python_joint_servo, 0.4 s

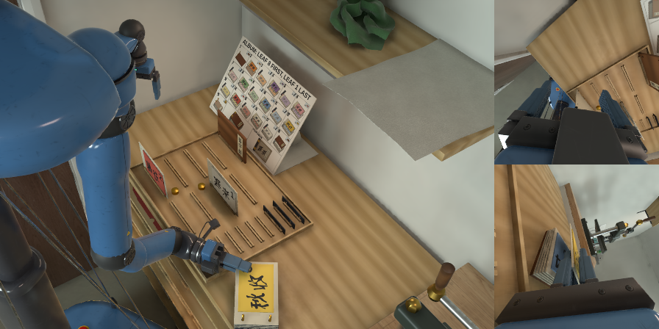R joints -1 -17 67 -90 -85 -131, 247 -434 866, 9 -99 -6, -15 -8 99, 15. L joints -10 30 80 0 -110 25, 596 125 1025, 0 0 -100, 26 -96 0, 94. Torso joints 806. Base. Camera -505 -810 2136, 62 31 -72, 46 -89 1
right.servo_j([-0.023, -0.301, 1.172, -1.567, -1.479, -2.284])
right.gripper.move(0.015)
left.servo_j([-0.173, 0.521, 1.402, 0.001, -1.920, 0.440])
left.gripper.move(0.094)
torso.move(0.806)
base.move(0.000, 0.000, 0.000)

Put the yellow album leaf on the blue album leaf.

right.servo_j([-0.438, -0.273, 1.252, -1.214, -1.823, -2.217])
left.servo_j([-0.172, 0.521, 1.401, 0.002, -1.919, 0.439])
